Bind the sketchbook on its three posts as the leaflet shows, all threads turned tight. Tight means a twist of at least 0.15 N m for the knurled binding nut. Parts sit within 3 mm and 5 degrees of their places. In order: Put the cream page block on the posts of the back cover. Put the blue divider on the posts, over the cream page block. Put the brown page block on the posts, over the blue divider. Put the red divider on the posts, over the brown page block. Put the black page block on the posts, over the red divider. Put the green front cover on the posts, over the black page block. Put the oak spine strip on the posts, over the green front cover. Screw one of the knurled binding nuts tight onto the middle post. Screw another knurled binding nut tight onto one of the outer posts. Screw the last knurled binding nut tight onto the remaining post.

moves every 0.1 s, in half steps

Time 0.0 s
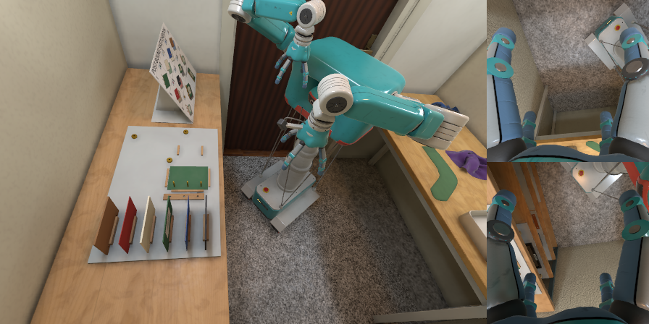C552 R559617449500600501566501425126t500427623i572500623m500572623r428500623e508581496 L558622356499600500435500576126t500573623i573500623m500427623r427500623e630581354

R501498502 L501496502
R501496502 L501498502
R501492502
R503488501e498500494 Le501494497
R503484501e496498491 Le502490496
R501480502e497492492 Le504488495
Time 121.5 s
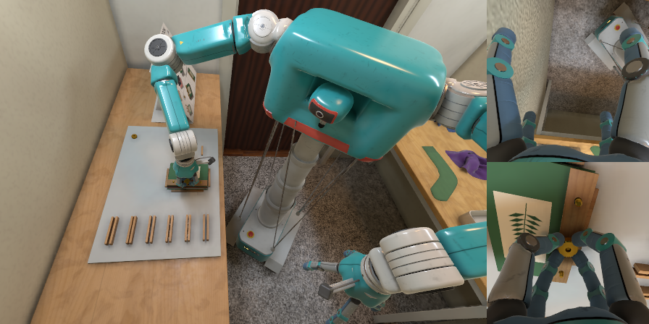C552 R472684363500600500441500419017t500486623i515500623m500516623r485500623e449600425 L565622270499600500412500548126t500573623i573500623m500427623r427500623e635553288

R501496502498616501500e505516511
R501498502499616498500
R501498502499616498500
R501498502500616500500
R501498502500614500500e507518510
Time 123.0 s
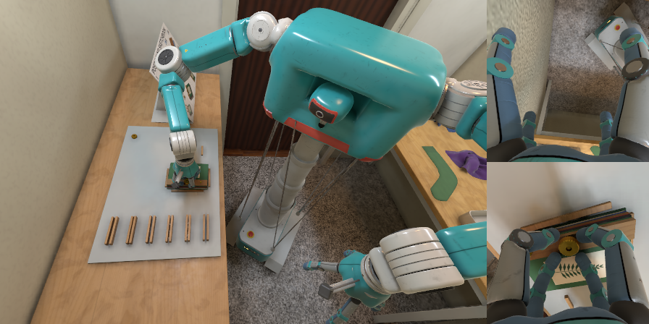C552 R472684363500600500444500583030t500479624i522500623m500522624r479500623e454611431 L565622270499600500412500548126t500573623i573500623m500427623r427500623e635553288

R500496500500474500500t500500499
R501494502498446501500e491482494
R501494502498416501500i499500500
R501496502501394502500
R501496502501384502500
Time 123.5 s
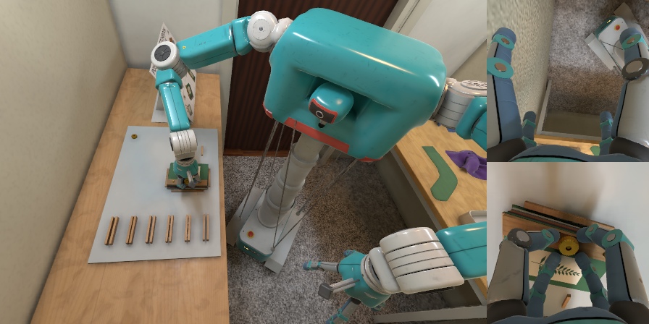C552 R472683363499600500404500527030t500478623i522500623m500522624r479500623e452607429 L565622270499600500412500548126t500573623i573500623m500427623r427500623e635553288

R500496500500380500500
R501498502502380499500e491474487
R501498502500380500500
R500496500500382500500
R501498502501382502500
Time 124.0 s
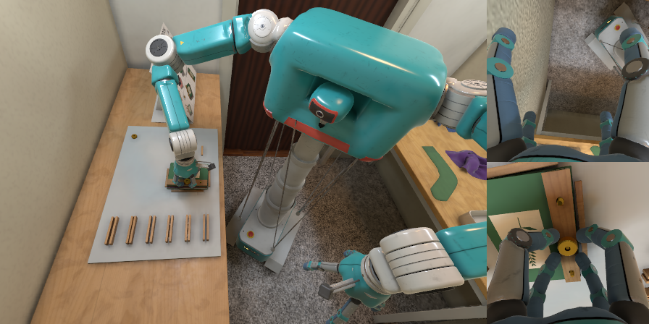C552 R472683363500600500433500426030t500478623i522500623m500522624r479500623e450601426 L565622270499600500412500548126t500573623i573500623m500427623r427500623e635553288

R501498502501380502500
R501496502501380502500
R500496500500380500500e494476484
R500498500500380500500
R500496500501382502500
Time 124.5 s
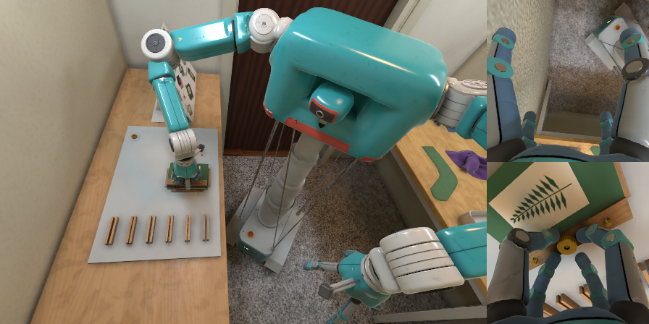C552 R472683363500600499537500407030t500478623i522500623m500522624r479500623e448595423 L565622270499600500412500548126t500573623i573500623m500427623r427500623e635553288

R501498502501382502500
R501496502500380500500
R501498502501380502500
R501496502501380502500
R501498502503380501500
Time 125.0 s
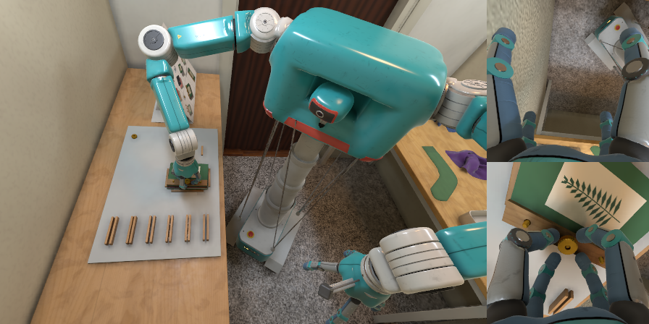C552 R472683363500600500600500492030t500478623i522500623m500522624r479500623e447591420 L565622270499600500412500548126t500573623i573500623m500427623r427500623e635553288

R501496502500382500500e499482484
R501496502500382500500
R501496502501380502500
R501498502501380502500
R501498502500380500500
